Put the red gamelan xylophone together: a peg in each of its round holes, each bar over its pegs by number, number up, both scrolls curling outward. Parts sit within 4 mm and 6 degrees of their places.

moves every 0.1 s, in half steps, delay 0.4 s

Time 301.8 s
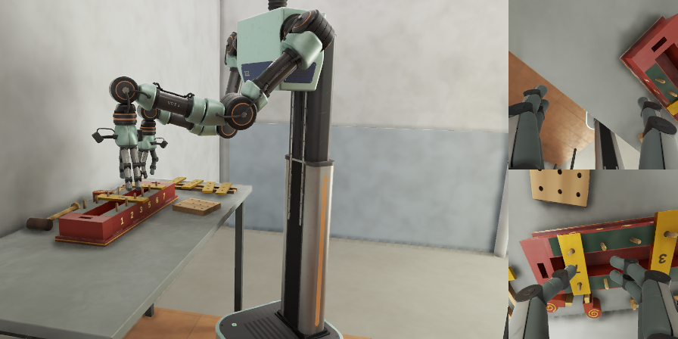C511 R399576613496600500469498405048t500467646i512532646m488532647e472533648 L413557502500600500455500589126t500575645i512426647m488426647e486512531

B524548472
B520540477
B515532482
B510522487
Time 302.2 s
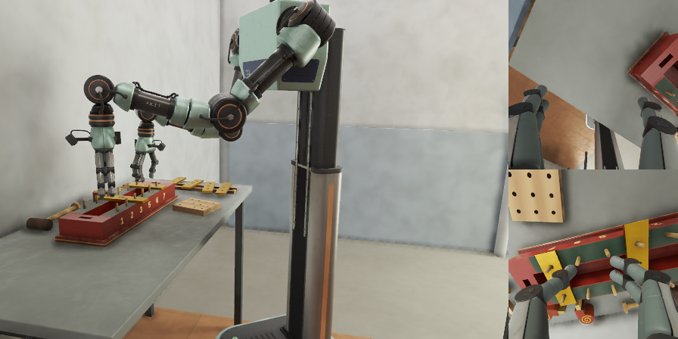C511 R401576598496600500460498409048t500467646i512532646m488532647e476533627 L403557487500600500465500593126t500575645i512426647m488426647e479512509

R502498507 B504511493
hold
hold
hold
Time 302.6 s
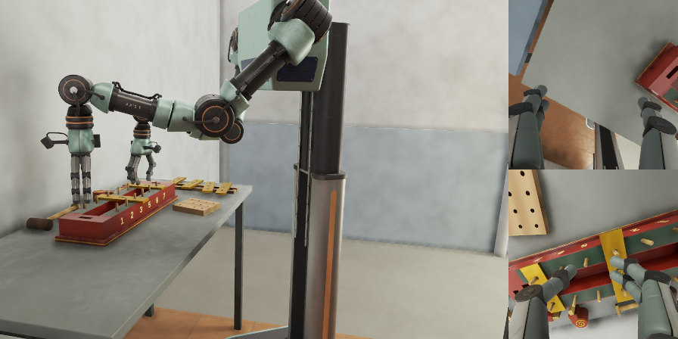C511 R401576589496600501454499411048t500467646i512532646m488532647e478533614 L397557478500600501470500595126t500575645i512426647m488426647e474512496

hold
hold
hold
hold
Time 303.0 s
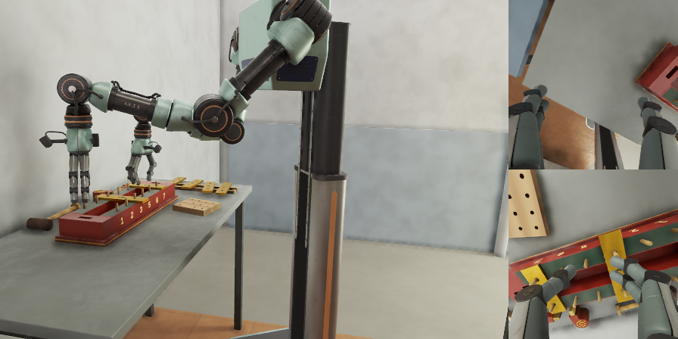C511 R401576590496600500454498411048t500467646i512532646m488532647e478533613 L397557479500600500470500595126t500575645i512426647m488426647e474512496

hold
hold
R503498518500506500500t500499500i500501500m500501500
R502498536500512500500
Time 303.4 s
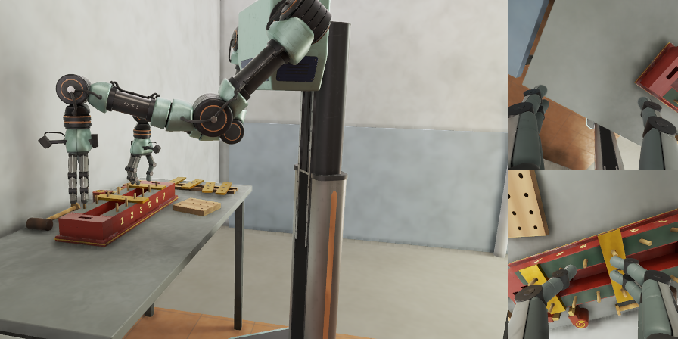C511 R401576589496600500454498411048t500467646i512532646m488532647e478533613 L397557478500600500470500595126t500575645i512426647m488426647e474512495

R503498561500520500500t500499500i500501500
R505500583498528499500t500499500m500501500
R506500598498532499500
R504498606498536499500
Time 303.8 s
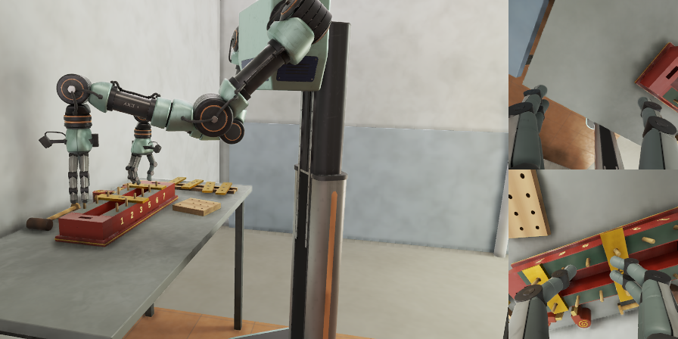C511 R401576593496600501450499413049t500466646i512533646m488533647e478533617 L397557479500600500470500595126t500575645i512426647m488426647e474512495

R504498606499536502500
R505500608500536500500
R505500608498536499500
R505498608498538499500
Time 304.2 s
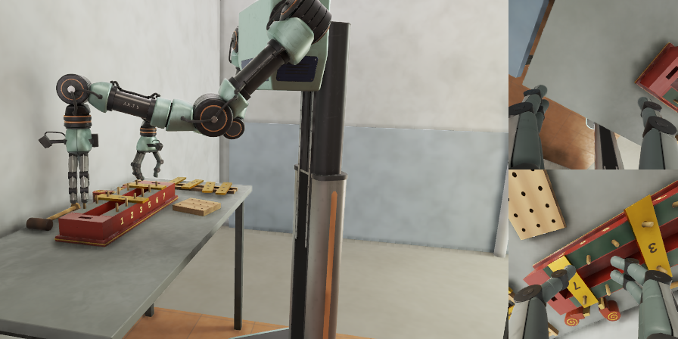C511 R402576613496600500432498427050t500466646i512533646m488533647e478527641 L397557479500600500470500595126t500575645i512426647m488426647e474512495

R505498610500538500500
R506498606500536500500
R505498608499536502500
R505498608498536501500
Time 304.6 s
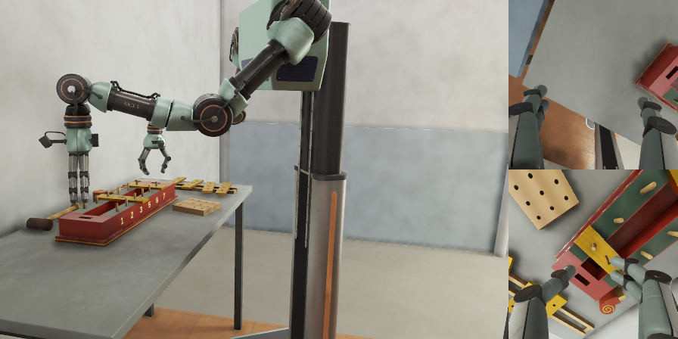C511 R403576636497600501415497448050t500466646i512533646m488533647e479512665 L397557479500600500470500595126t500575645i512426647m488426647e474512495

R506498606498536499500
R506498606500536500500
R506498606500536500500
R506500604500536500500
